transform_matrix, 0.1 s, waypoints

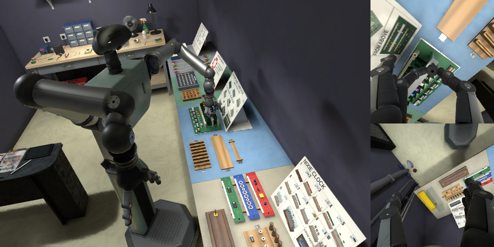R 428 -523 585, 0 0 -100, 0 100 0, 126, tips 0 -75 145, 23 74 147, 0 74 147, -23 74 147. L 324 523 141, 0 0 -100, -50 -86 0, 17, tips 0 19 144, 23 -79 145, 0 -16 146, -23 -84 143. Base. Camera 789 -895 1188, -35 73 -59, 93 34 -13
right matrix: -1.000 0.001 -0.002 0.428 0.001 1.000 0.001 -0.523 0.002 0.001 -1.000 0.585; gripper: 0.126; thumb: 0.000 -0.075 0.145; index: 0.023 0.074 0.147; middle: 0.000 0.074 0.147; ring: -0.023 0.074 0.147
left matrix: 0.864 -0.503 0.001 0.324 -0.503 -0.864 -0.003 0.523 0.002 0.002 -1.000 0.141; gripper: 0.017; thumb: 0.000 0.019 0.144; index: 0.023 -0.079 0.145; middle: 0.000 -0.016 0.146; ring: -0.023 -0.084 0.143
base: 0.000 0.000 0.000

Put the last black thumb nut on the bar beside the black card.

right matrix: -1.000 0.000 -0.001 0.429 0.000 1.000 0.001 -0.523 0.001 0.001 -1.000 0.585
left matrix: 0.865 -0.503 -0.002 0.324 -0.503 -0.865 0.000 0.523 -0.001 0.001 -1.000 0.140; gripper: 0.003; thumb: 0.000 0.003 0.137; middle: 0.000 0.007 0.136; ring: -0.023 -0.089 0.140
